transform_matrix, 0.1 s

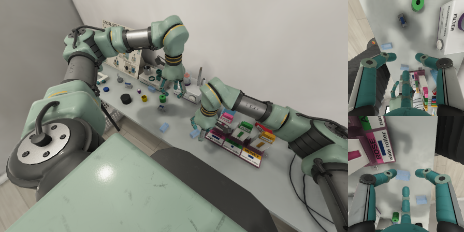R 387 106 93, -1 -1 -100, -78 62 0, 47, tips 0 -32 147, 27 16 146, -28 16 146. L 434 293 198, 1 0 -100, 93 36 1, 48, tips 0 32 147, 28 -16 146, -27 -16 147. Base. Camera 86 45 601, 48 34 -81, 58 -82 0
right matrix: -0.622 -0.783 -0.007 0.387 -0.783 0.622 -0.007 0.106 0.009 0.001 -1.000 0.093; gripper: 0.047; thumb: 0.000 -0.032 0.147; index: 0.027 0.016 0.146; middle: -0.028 0.016 0.146
left matrix: -0.358 0.934 0.009 0.434 0.934 0.358 -0.001 0.293 -0.004 0.008 -1.000 0.198; gripper: 0.048; thumb: 0.000 0.032 0.147; index: 0.028 -0.016 0.146; middle: -0.027 -0.016 0.147
base: 0.000 0.000 0.000

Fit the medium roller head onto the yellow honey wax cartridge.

right matrix: -0.675 -0.738 -0.003 0.390 -0.738 0.675 0.001 0.155 0.002 0.003 -1.000 0.079; gripper: 0.048; thumb: 0.000 -0.032 0.146; index: 0.028 0.016 0.146
left matrix: -0.394 0.919 0.008 0.427 0.919 0.394 -0.002 0.346 -0.005 0.006 -1.000 0.200; middle: -0.027 -0.016 0.146
